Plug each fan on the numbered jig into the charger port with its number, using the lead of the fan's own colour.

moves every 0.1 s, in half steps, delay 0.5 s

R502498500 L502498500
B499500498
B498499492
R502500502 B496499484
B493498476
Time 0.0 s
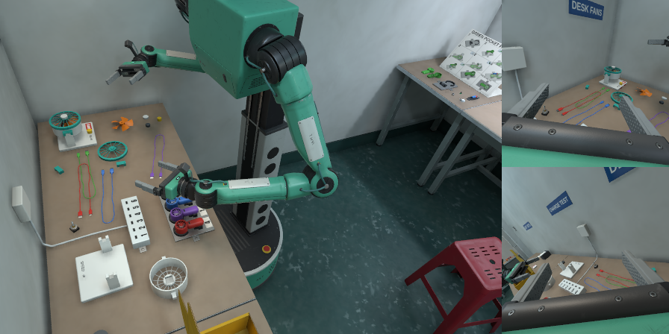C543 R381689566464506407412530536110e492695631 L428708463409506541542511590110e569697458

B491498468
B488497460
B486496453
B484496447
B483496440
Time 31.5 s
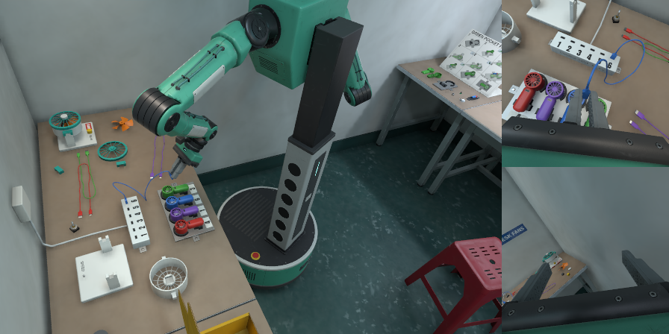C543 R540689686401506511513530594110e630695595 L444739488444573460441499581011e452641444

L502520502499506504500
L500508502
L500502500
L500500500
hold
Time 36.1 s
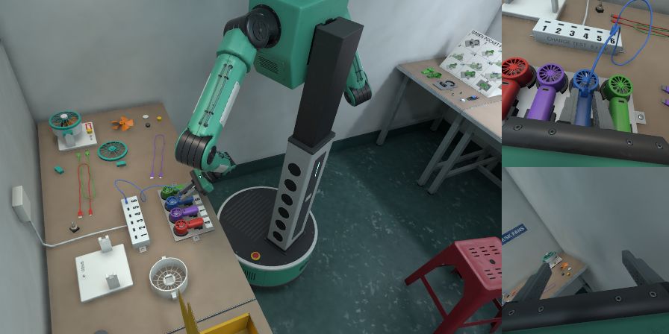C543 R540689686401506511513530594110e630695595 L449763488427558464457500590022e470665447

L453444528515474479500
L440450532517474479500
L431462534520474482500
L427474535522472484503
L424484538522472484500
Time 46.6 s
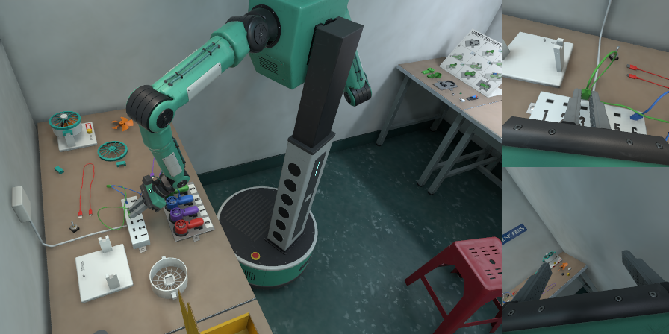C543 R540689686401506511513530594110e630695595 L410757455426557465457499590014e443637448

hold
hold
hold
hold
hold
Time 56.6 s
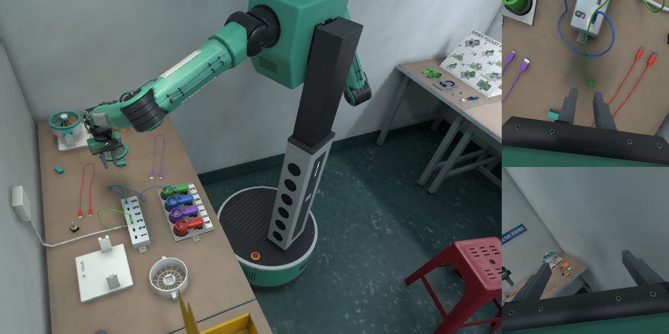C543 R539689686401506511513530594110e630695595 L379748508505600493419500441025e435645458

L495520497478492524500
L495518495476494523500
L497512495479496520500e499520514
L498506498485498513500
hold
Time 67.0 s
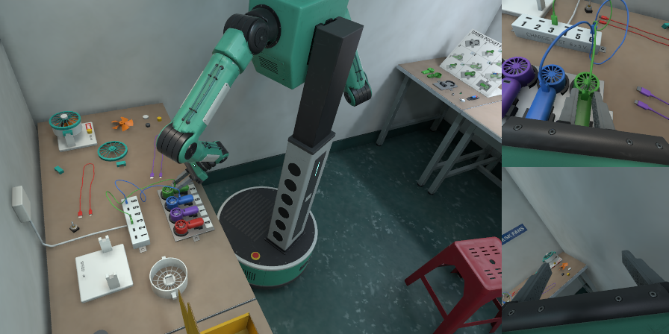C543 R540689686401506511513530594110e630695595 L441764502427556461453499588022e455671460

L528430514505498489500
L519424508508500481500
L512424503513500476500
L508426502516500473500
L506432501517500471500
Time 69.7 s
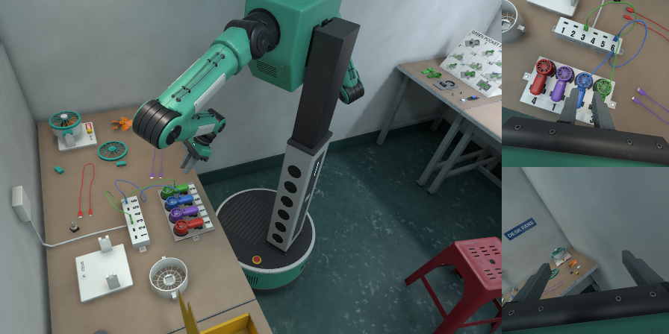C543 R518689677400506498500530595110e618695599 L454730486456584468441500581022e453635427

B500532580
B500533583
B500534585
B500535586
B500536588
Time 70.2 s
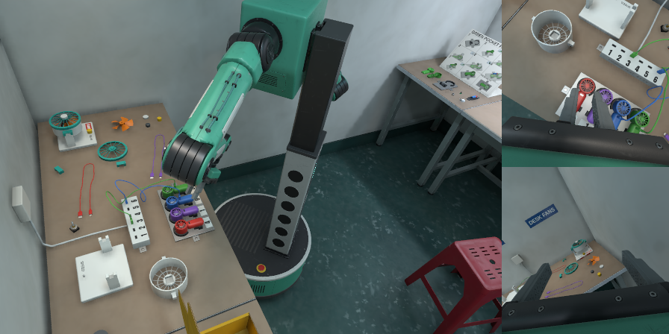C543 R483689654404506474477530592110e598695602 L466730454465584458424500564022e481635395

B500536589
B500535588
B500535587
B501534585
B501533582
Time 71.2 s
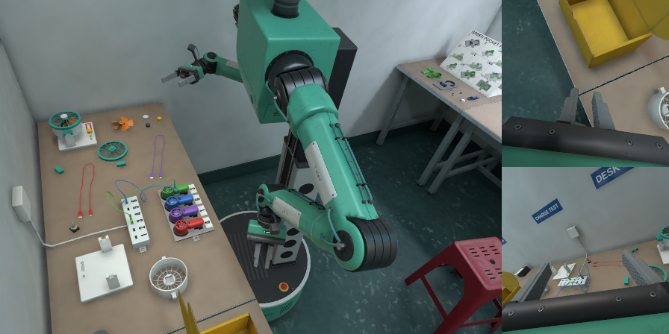C543 R427689564437506423427530562110e551695589 L530730391496584446400500508022e577635352

B501522555
B501519549
B501517543
B501514535
B501511527
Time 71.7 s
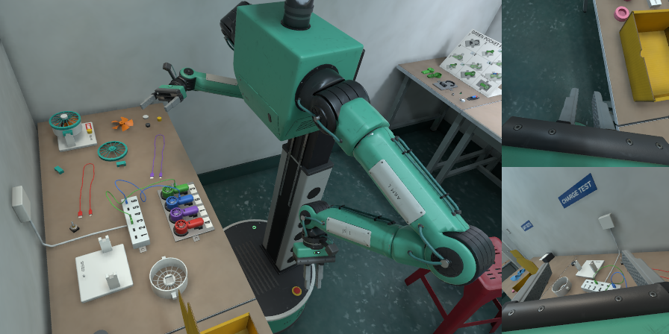C543 R422689515461506408413530539110e536695576 L569730378511584447402500480022e620635353

B500508519
B500505512
hold
hold
hold
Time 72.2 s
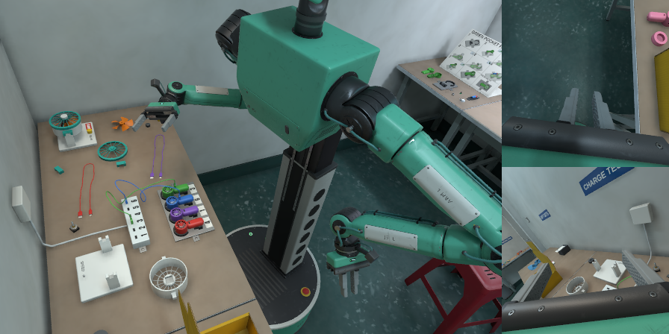C543 R425689491474506404408530526110e528695567 L590730376518584449406500466022e643635358

hold
hold
hold
R500500502500500502500
R499504504503500505500
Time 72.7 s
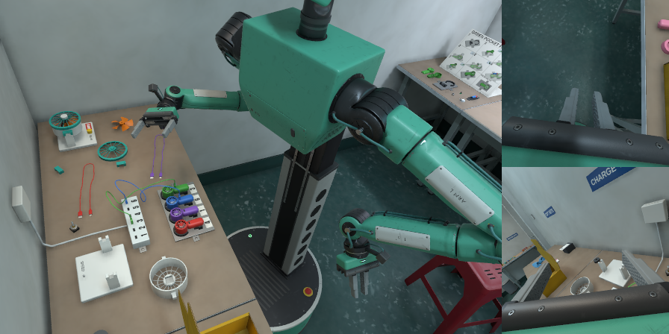C543 R425689487476506403408530525110e527695566 L593730376519584449407500464022e647635359

R499506504506498510500
R499510506509496516500
R498514508510496521500e493496513
R498518508513496525500e492494517
R498520508514494530500e492492519
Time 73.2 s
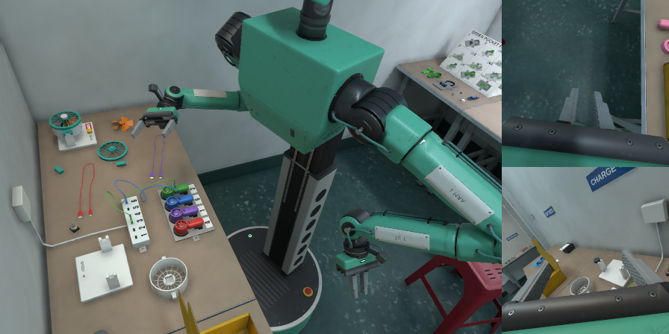C543 R425689487476507403408529525110e528695565 L593730376519584449407500464022e647635359

R498522510517492536500e490492518
R497526514520490541500e487492520
R498530516523488546500e487492522
R498532516522486548500e487490524
R498534516524482550500e484488525
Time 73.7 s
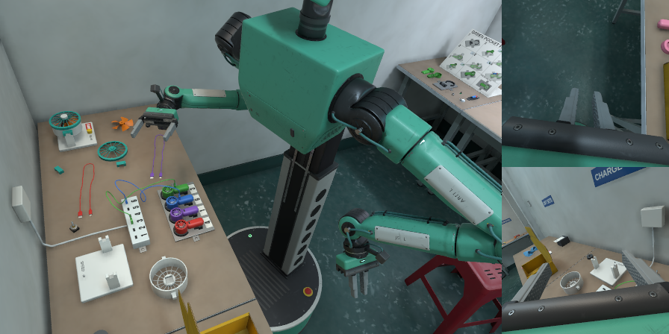C543 R425693488478511403403511524110e526694569 L593730376519584449407500464022e647635359

R498536520525480555500e482486527
R497538522526478559500e482486527
R499540524527474561500e481486529
R499540524527470563500e479484528
R498542528527468563500e479482530
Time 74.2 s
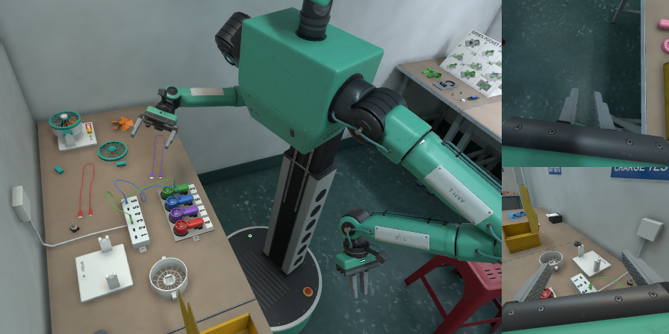C543 R425700492481521404406469512110e523692574 L593730376519584449407500464022e647635359

R497542530527464565500e479482530
R499542533527462565500e477482530
R499540533527460563500e477480530
R499540534525458563500e477480530
R499538534523454562500e476480527
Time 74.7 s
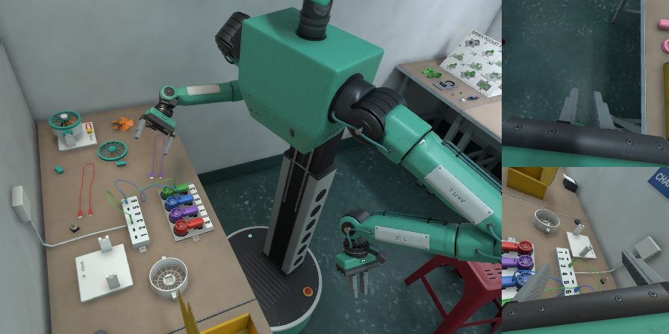C543 R424711498487537408442422476110e518688582 L593730376519584449407500464022e647635359

R498538536523452561500e476480525
R496536538524450559500e476478525
R498534538520450556500e476480523
R498532538519450553500e476480523
R498532538517450551500
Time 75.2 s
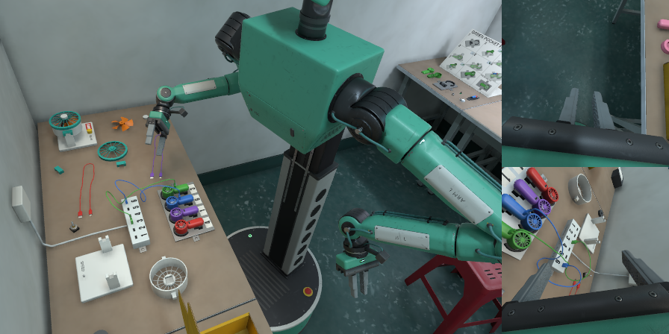C543 R424722506493553415505415447110e512683589 L593730376519584449407500464022e647635359

R498528536516450547500
R498526536517450543500
R497522534514452538500
R497520532513454536500
R497520530511458533500
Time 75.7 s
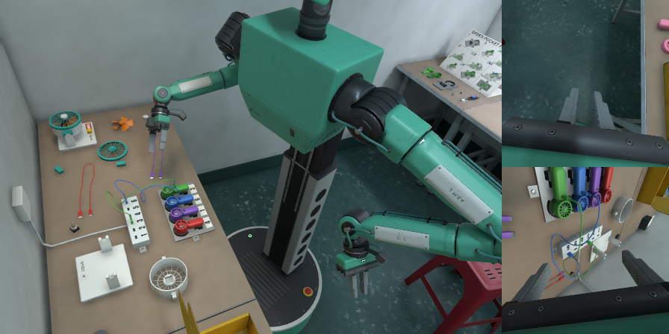C543 R423731516499566425566444450110e507678595 L593730376519584449407500464022e647635359

R498518528510460529500
R498514526509464525500
R497510524507468522500
R498510520506474518500
R498508516505478513500
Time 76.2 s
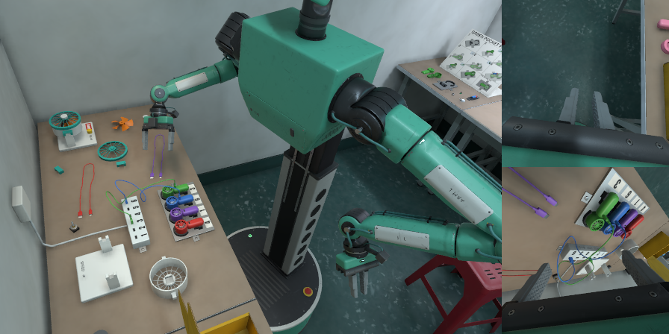C543 R423738524503576435595478479110e502673600 L593730376519584449407500464022e647635359

R499506512504482511500
R500504508503488507500
R501502506501494504500
hold
hold
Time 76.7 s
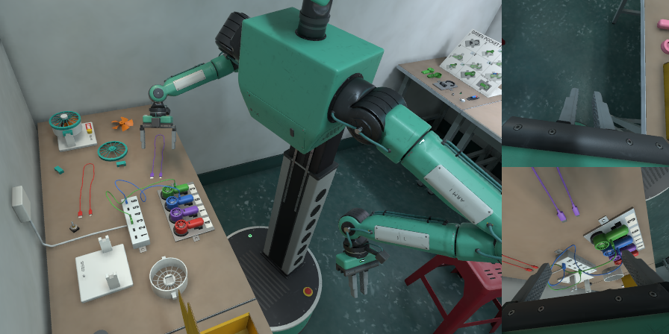C543 R422741529506581441600495503110e498670602 L593730376519584449407500464022e647635359

hold
R500510500500500500488
R500526500500500500460
R502550500500500498465e500526482
R502566502500500498460
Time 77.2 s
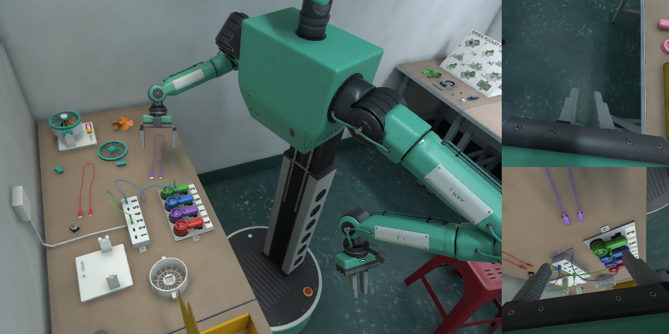C543 R422741531506582443599500511110e498669603 L593730376519584449407500464022e647635359

R502574500500500500469
R500574502502500500477
R500558502
R502538502
R502518500
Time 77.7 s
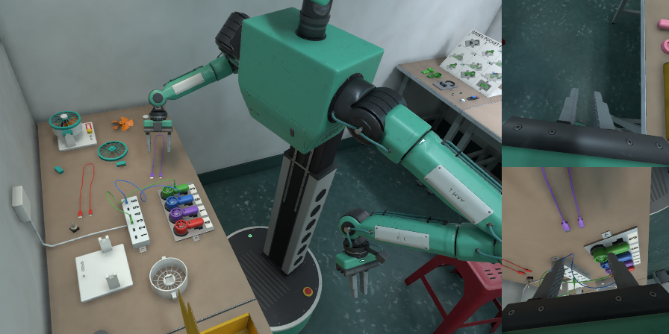C543 R422751531507582443599499511047e497674600 L593730376519584449407500464022e647635359

hold
hold
hold
hold
R500498502
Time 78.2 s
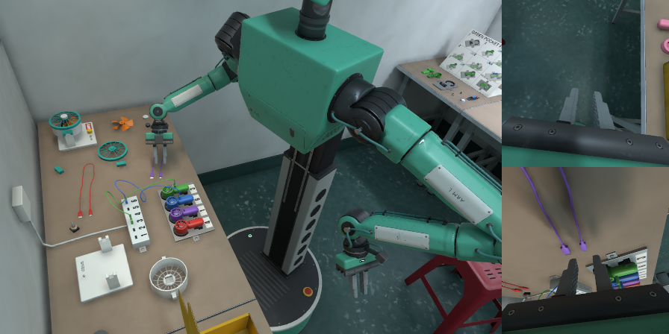C543 R422764531507582443599499511024e496679595 L593730376519584449407500464022e647635359

hold
R500498502
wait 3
R500506492
R502514484
R501524476500500502500
R502532474
R502536480
R500536490
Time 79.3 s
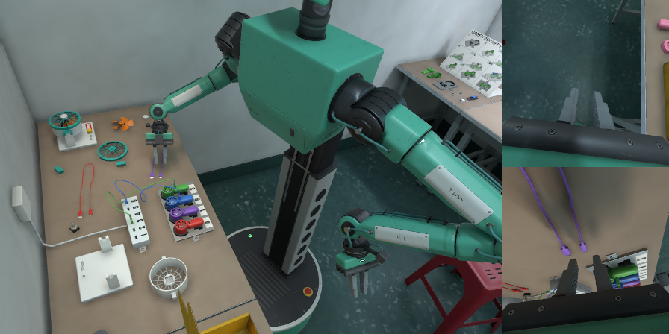C543 R422765530507582444599499511024e495679595 L593730376519584449407500464022e647635359

R500528498
R500518500
hold
hold
R502502500500500500476
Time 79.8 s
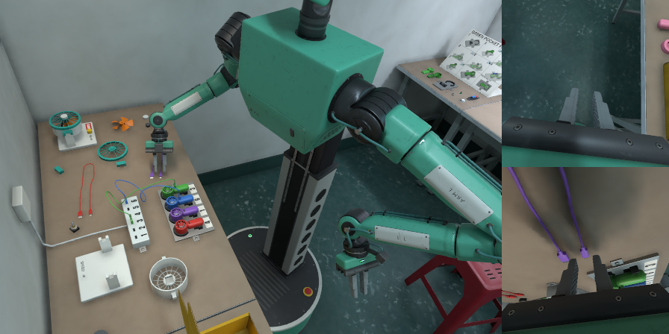C543 R422772525506582443599500511024e494684590 L593730376519584449407500464022e647635359

hold
hold
hold
hold
hold
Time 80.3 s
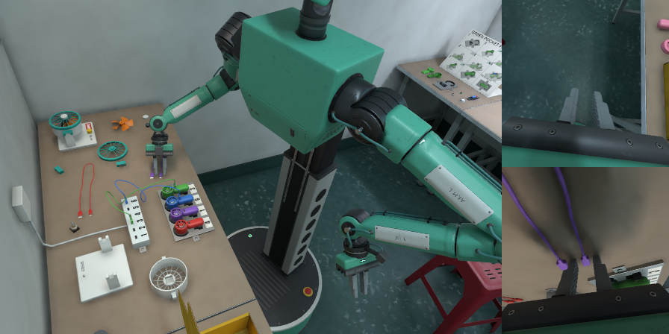C543 R422774525506582443599500511012e494685589 L593730376519584449407500464022e647635359

R500490502502498500500
R500476502506492501500
R500454500514482503500
R501442496520476504500
R494438489521472507500
R492444482523472509500
R489450477522470511500e449480509
R487452477522470511500e446484502
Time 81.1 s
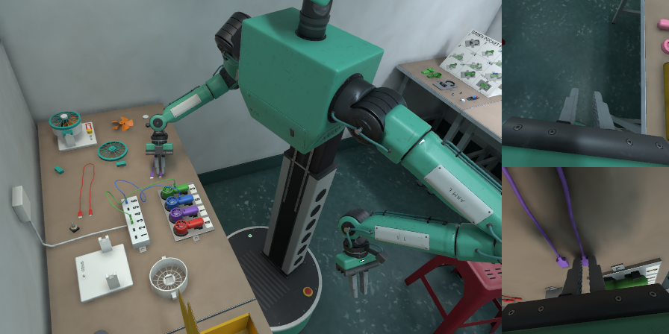C543 R422771525508584446599501515011e492682592 L593730376520584449407500464022e647635359

R487452477522470511500
R487450475522470511500
R492454474522470511500
R494458472520470511500
R499466467519470515500
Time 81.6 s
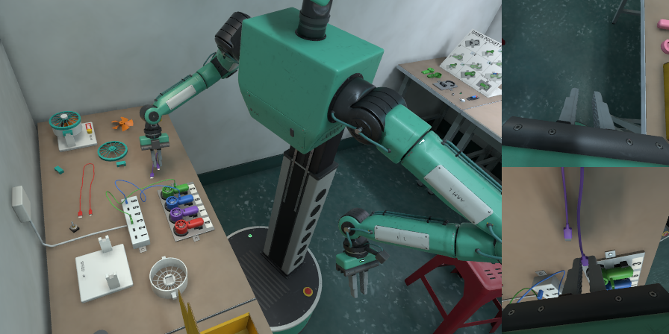C543 R420757521512594467592502540011e479675597 L593730376520584449407500464022e647635359

R505476460517472516500
R510482453515472518500
R513484452514470520500
R515486450514470520500
R516486448514470520500e477532456
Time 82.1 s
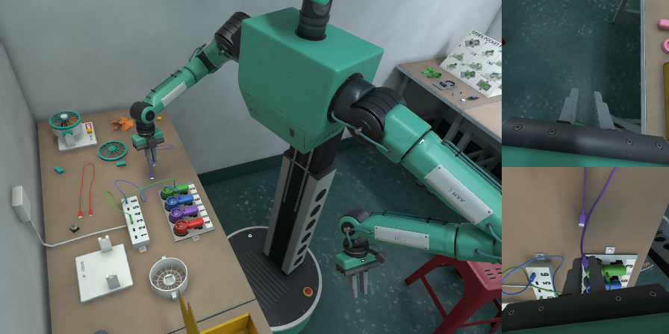C543 R418745514508599489578501563011e463671595 L593730376520584449407500464022e647635359

R516486448514472520500
R515486450514470521500
R520488455512470521500
R526492459510470521500
R534498467507472522500
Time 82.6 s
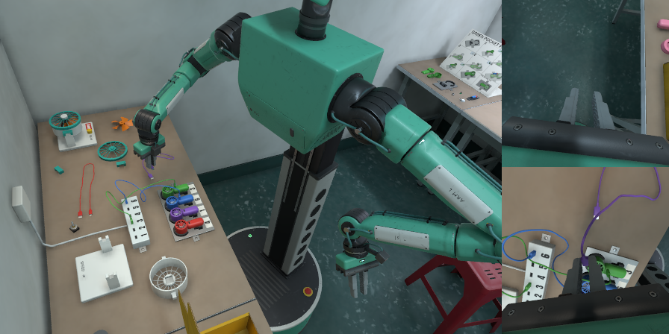C543 R420741502492600503558502581011e455676586 L593730376520584449407500464022e647635359

R543504473505472524500
R548506476503470525500
R548506476501470525500
R549506474503470525500
R548506476503470523500
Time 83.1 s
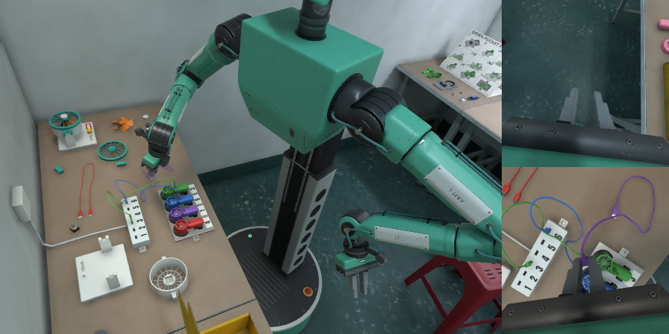C543 R425738489471595510535501594011e451683576 L593730376520584449407500464022e647635359

R548506476503470523500
R548508476501470523500
R544514477501472525500
R542522478499470524500
R539530482495470523500
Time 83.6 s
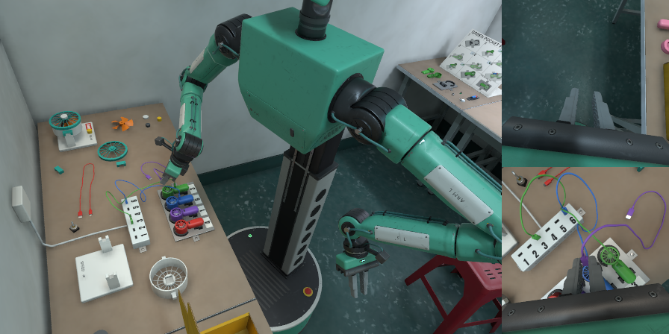C543 R438740482447585501505502600011e455688573 L593730376520584449407500464022e647635359

R534538485493470523500
R527542488493472523500
R521544490493474521500
R513540495495480515500
R507532497496486509500
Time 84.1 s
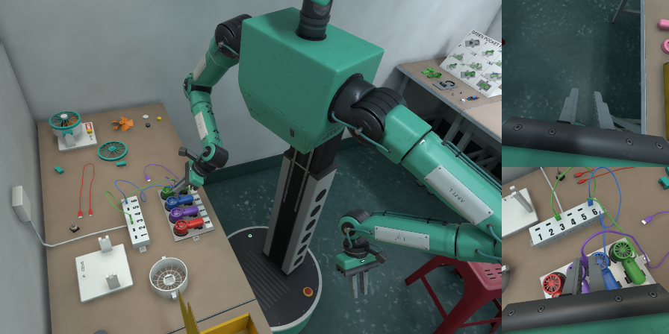C543 R450745475431571485479500598011e459691571 L593730376519584449407500464022e647635359

R502520500
R500510502
hold
hold
hold
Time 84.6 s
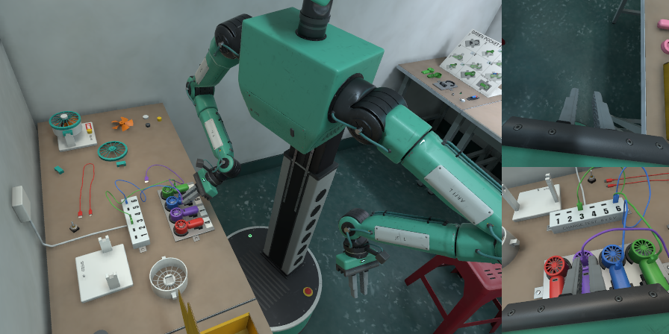C543 R454755472425558467460500592011e461692571 L593730376519584449407500464022e647635359

hold
hold
hold
R502506500500500502500
R504514499
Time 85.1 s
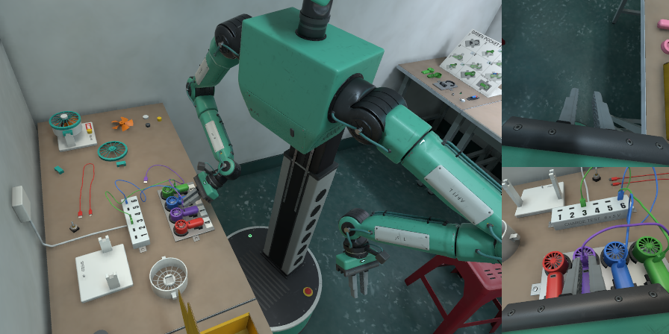C543 R454757472426558467459500591011e461692571 L593730376519584449407500464022e647635359

R507518497499500504500
R505516497
R502512498
R502510500
R502510502
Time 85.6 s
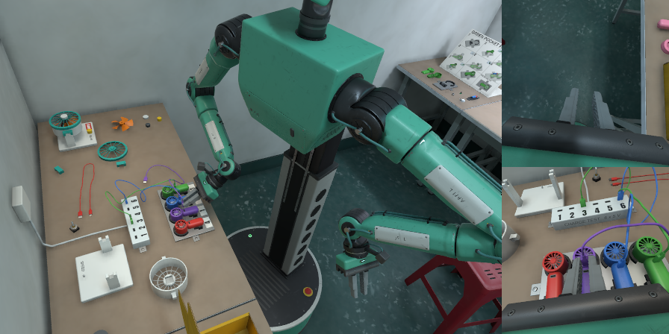C543 R454758472425557467459500591011e462693570 L593730376519584449407500464022e647635359

R500512502
R500516502
R500522502
R500528502503500495500
R500522502
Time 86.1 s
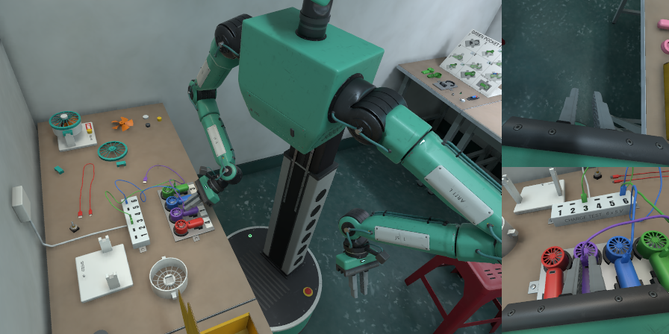C543 R455762471424556467459499591011e463694569 L593730376519584449407500464022e647635359

R500524502504498493500
R500520502504498493500
R500510502503498495500
R500502502501500496500
R500498500
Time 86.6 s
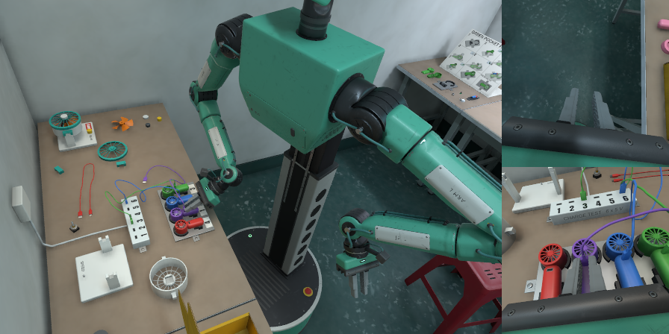C543 R455763471423554467460499592012e464695568 L593730376519584449407500464022e647635359

R500492500
hold
hold
R500498502
hold
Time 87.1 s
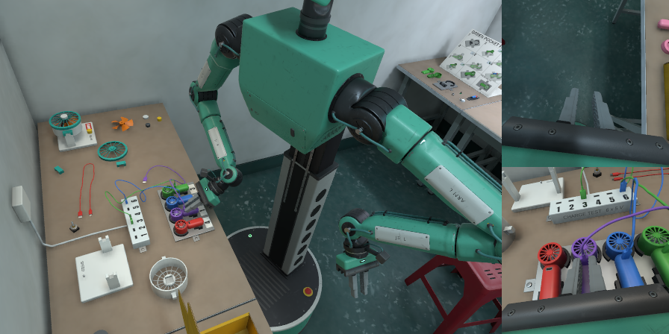C543 R455764471424556467460499591011e464695568 L593730376519584449407500464022e647635359

R500500502
R500504502
R500510502500500502511
hold
R502502502
hold
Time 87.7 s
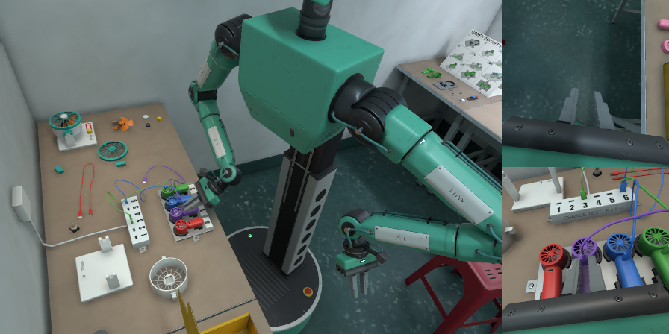C543 R455763471424556467460499591011e464695568 L593730376519584449407500464022e647635359

R502498502500500498500
R509490506501502496500
R516480512503508495500
R524466520505516489500
R527452524506522483500
R517450526504526480500
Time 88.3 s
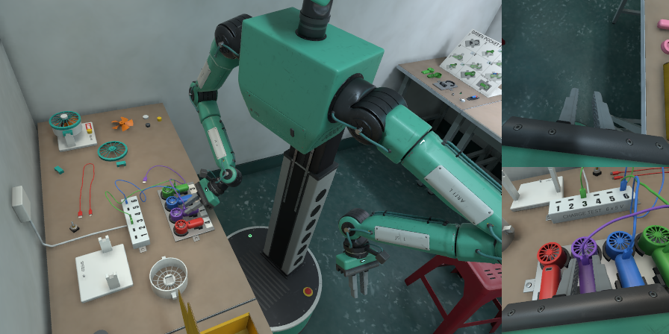C543 R455764471424556467460499591022e464695568 L593730376519584449407500464022e647635359

R499454524505530479500
R486456526505530479500
R480456524503530476500
R478460526503530476500
R477466528501530478500
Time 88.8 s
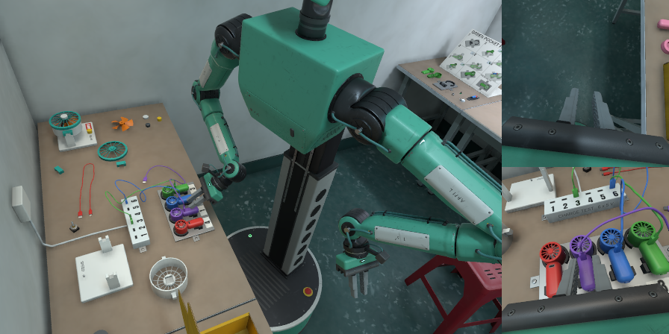C543 R460756475427565478471499596022e468694571 L593730376519584449407500464022e647635359

R473474531499530477500
R468480534497530477503
R464486535495530478500
R463490537493530478500
R463492539493530478500
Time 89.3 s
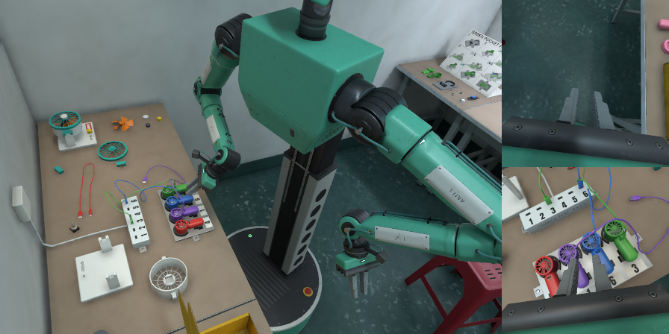C543 R456745482441581500500500600022e468693573 L593730376519584449407500464022e647635359

R463490537493530476500
R464490535493530476500
R462490535493530478500
R463492537493530478500
R464492535493530478500
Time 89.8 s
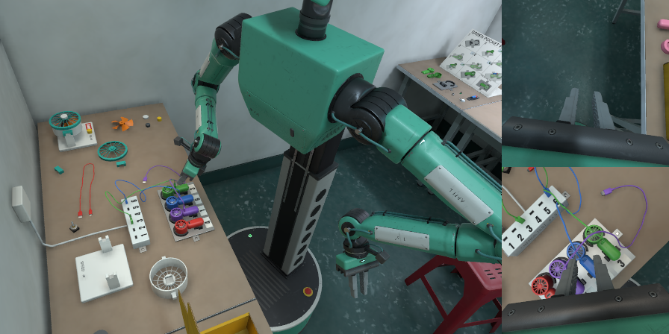C543 R448741490458590508524503597025e465687580 L593730376519584449407500464022e647635359

R464494533490530479500
R462498533486530480500
R462504533484530482500e516476530
R462506531481530484500
R462508531481530485500
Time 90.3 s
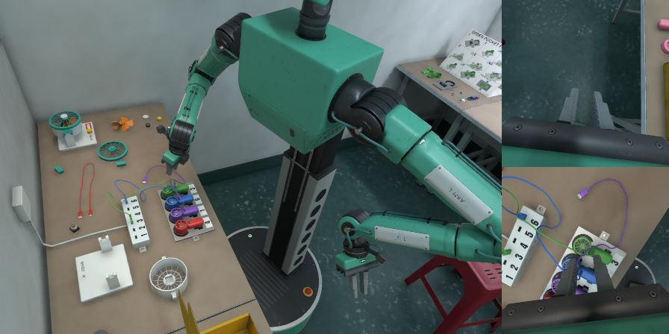C543 R438739499481598510549501587025e462680587 L593730376519584449407500464022e647635359

R462508531483530486500
R461510530483530486500
R461508530481530485500e528500510
R461508528481530485500e529506506
R463510529481530485500e526508502
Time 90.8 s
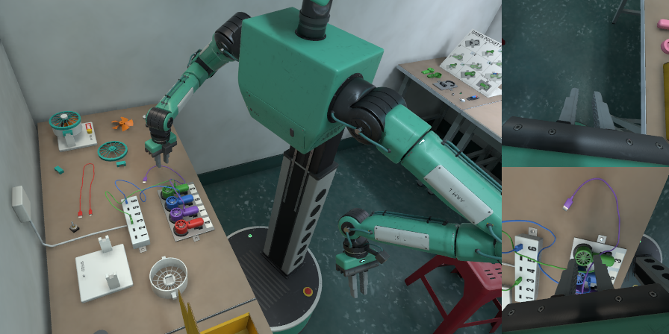C543 R428740507499600498571502570025e466674594 L593730376520584449407500464022e647635359

R464516525480530487500e527514498
R469526520480530489500
R476536515479528493500
R479542512477530495500
R481546510477530495500
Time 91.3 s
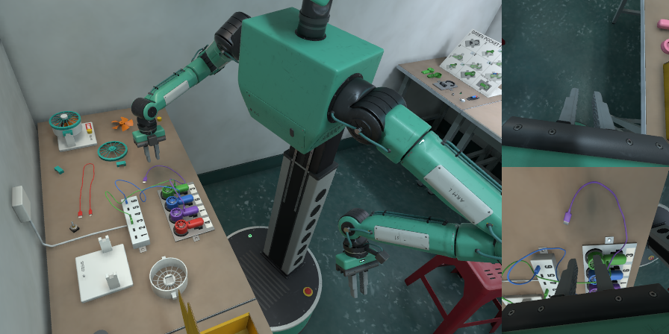C543 R417742515510597478589501546025e472674596 L593730376520584449407500464022e647635359

R481546510479530495500
R484548507480526496500
R489546506482522498500
R495536503488516499500
R500526502494510501500
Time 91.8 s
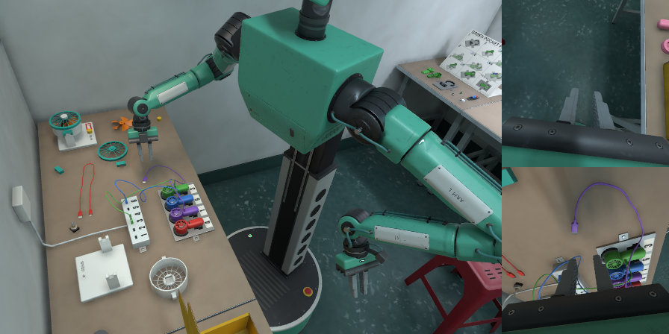C543 R411751519509590458597500523025e481680593 L593730376520584449407500464022e647635359

R500512498
R500504500
R500498500500500500500
hold
R500500500
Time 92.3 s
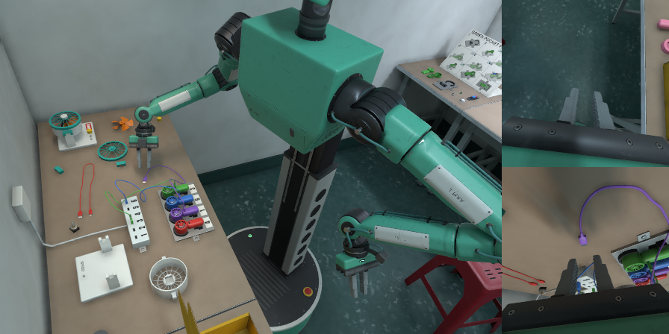C543 R407762520502583444600500503025e487687587 L593730376520584449407500464022e647635359

R500508498
R501518496
R502532492
R502540490498500500500
R502538490
R501532494
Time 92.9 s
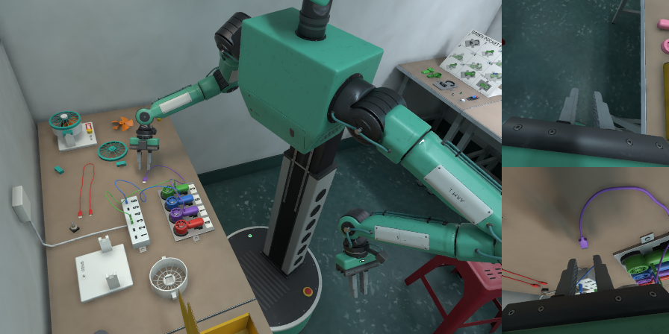C543 R407763520502582443600500502025e487687586 L593730376520584449407500464022e647635359

R500522498
R502514500
hold
R500502500500500500503
R500502500500500500475
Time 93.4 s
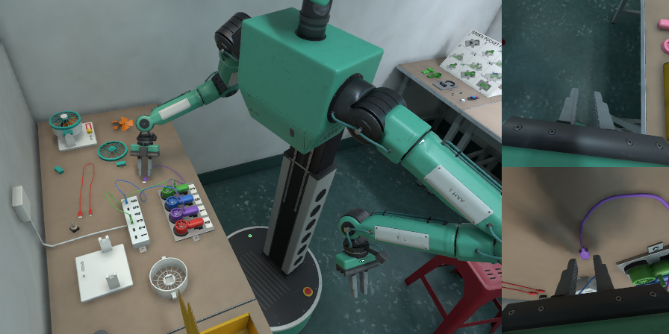C543 R407772518502582442600499502025e486691582 L593730376519584449407500464022e647635359

hold
hold
hold
hold
hold
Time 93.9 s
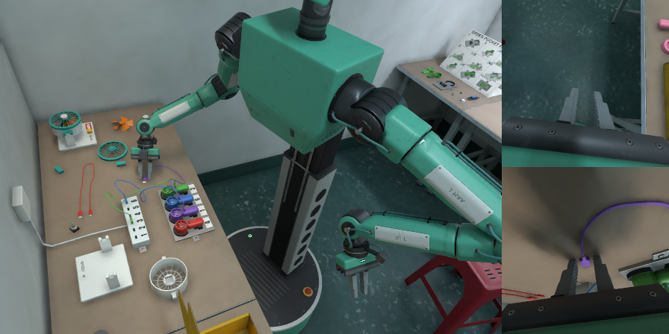C543 R408774517502582442600500503028e485692581 L593730376519584449407500464022e647635359

R504490501504496501500
R503476503508492500500
R503454503514484501500e485478523
R508440500518476504500
R513434495519472506500
R520436492521470507500
